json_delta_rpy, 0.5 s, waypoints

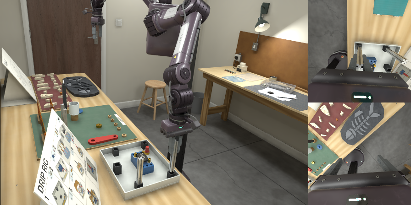R 504 -182 393, 0 0 -100, 0 -100 0, 110. L -80 688 146, 0 0 -100, 81 58 0, 16. Base. Camera -58 1468 655, 8 -92 -39, -99 -12 8

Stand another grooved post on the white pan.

{"right": {"position": {"x": 0.1, "y": -0.1, "z": -0.1}, "rotation": {"roll": 0.1, "pitch": 0.0, "yaw": 0.0}}, "left": {"position": {"x": -1.1, "y": -0.5, "z": -4.4}, "grip": 0.00}, "base": {"forward": 0.0, "left": -0.1, "turn_left": 0.0}}
